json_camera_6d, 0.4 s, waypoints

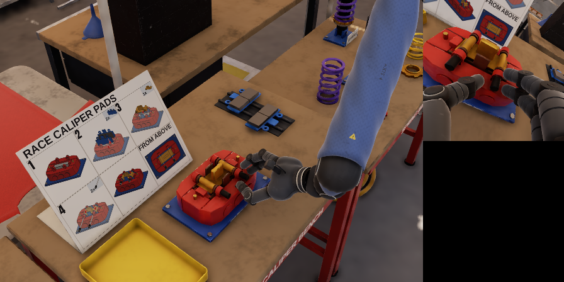R 91 93 1230, -65 2 76, 40 -84 36, 30, tips 0 -27 176, 15 25 178, -15 25 178. Base. Camera 1000, -2 -73 -68
{"arm": {"position": [0.091, 0.093, 1.230], "rotation": [-0.647, -0.540, -0.539, 0.402, -0.842, 0.361], "gripper": 0.030, "thumb": [0.000, -0.027, 0.176], "index": [0.015, 0.025, 0.178], "middle": [-0.015, 0.025, 0.178]}, "base": [0.000, 0.000, 0.000]}

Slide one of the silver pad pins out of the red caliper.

{"arm": {"position": [0.090, 0.092, 1.231], "rotation": [-0.647, -0.539, -0.539, 0.399, -0.842, 0.363], "gripper": 0.020, "thumb": [0.000, -0.022, 0.176], "index": [0.015, 0.020, 0.178], "middle": [-0.015, 0.020, 0.178]}, "base": [0.000, 0.000, -0.001]}
